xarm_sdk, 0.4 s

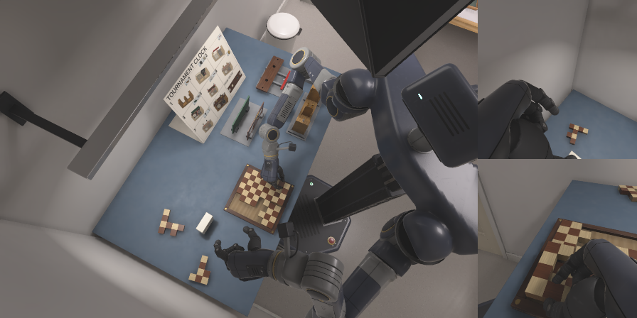R 257 -102 44, -43 37 -83, 64 77 1, 9, tips 14 30 124, 15 64 125, 7 45 62, -10 43 55, -22 42 51. L 521 100 502, 13 -63 -77, -98 -20 0, 39, tips 15 -10 124, 16 -83 125, 6 -44 74, -10 -40 66, -22 -40 59. Base. Camera 538 155 1208, -11 -33 -94, -97 24 2
right.set_servo_cartesian([257.2, -102.2, 44.0, 179.2, -34.2, 140.6])
right.set_gripper_position(80)
right.move_thumb(14.2, 30.2, 124.1)
right.move_index(15.1, 63.6, 125.1)
right.move_middle(6.9, 45.0, 62.5)
right.move_ring(-10.4, 43.2, 55.5)
right.move_little(-22.0, 41.8, 50.6)
left.set_servo_cartesian([521.3, 100.2, 502.4, 179.9, -39.8, -78.6])
left.set_gripper_position(341)
left.move_thumb(14.8, -9.9, 124.2)
left.move_index(15.5, -83.4, 125.4)
left.move_middle(6.4, -43.5, 74.1)
left.move_ring(-10.1, -40.1, 65.8)
left.move_little(-21.6, -39.5, 59.3)
base.move(0.0, 0.0, 0.0)

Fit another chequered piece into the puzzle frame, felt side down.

right.set_servo_cartesian([257.0, -100.3, 43.9, 179.7, -34.5, 138.9])
right.set_gripper_position(0)
right.move_thumb(16.6, 49.3, 118.0)
right.move_index(18.2, 45.5, 118.5)
right.move_middle(6.8, 45.2, 63.2)
right.move_ring(-10.6, 43.5, 55.3)
right.move_little(-21.6, 41.7, 50.5)
left.set_servo_cartesian([521.3, 100.3, 502.4, 179.9, -39.9, -78.5])
left.set_gripper_position(344)
left.move_thumb(14.9, -9.5, 124.2)
left.move_index(15.5, -83.6, 125.4)
left.move_middle(6.4, -43.4, 73.7)
left.move_ring(-10.2, -40.0, 65.8)
left.move_little(-21.0, -39.7, 58.8)
base.move(-0.1, 0.0, 0.0)
